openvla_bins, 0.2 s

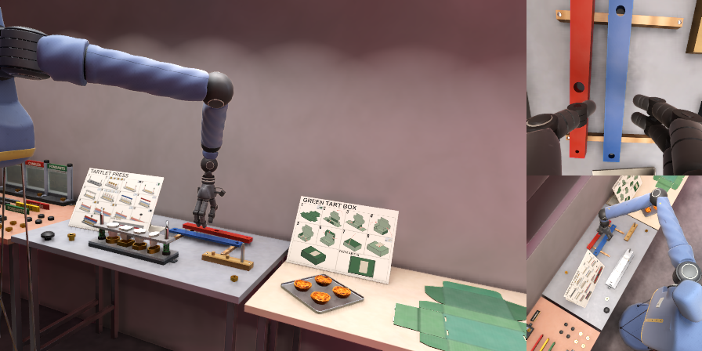R -262 209 1753, -8 98 16, -38 12 -92, 56, tips 0 -40 176, 15 39 178, -15 39 178. Base. Camera 1419, 7 -98 -17

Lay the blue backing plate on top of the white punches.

128 139 130 128 128 128 95 128 128 128 128 128 128 128 128 128 128 128 128
